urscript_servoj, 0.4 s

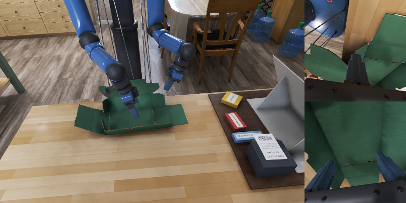R joints -30 16 79 13 -89 -64, 471 65 85, -2 25 -97, -100 -8 0, 90. L joints 24 -14 111 24 -104 -105, 333 230 89, 3 -42 -91, 100 7 0, 0. Torso joints 786. Base. Camera 1108 141 705, -74 1 -67, 5 100 -4
servoj([-0.5151, 0.2767, 1.3780, 0.2343, -1.5448, -1.1250]) # right
rq_move(10) # right
servoj([0.4147, -0.2438, 1.9360, 0.4257, -1.8220, -1.8332]) # left
rq_move(255) # left
set_torso([0.786])
set_base([0.000, 0.000, 0.0000])

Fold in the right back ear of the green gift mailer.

servoj([-0.5261, 0.3129, 1.1004, 0.2431, -1.3013, -1.1633]) # right
servoj([0.3654, -0.3104, 1.8203, 0.4275, -1.6418, -1.8583]) # left
set_base([0.000, 0.000, -0.0002])
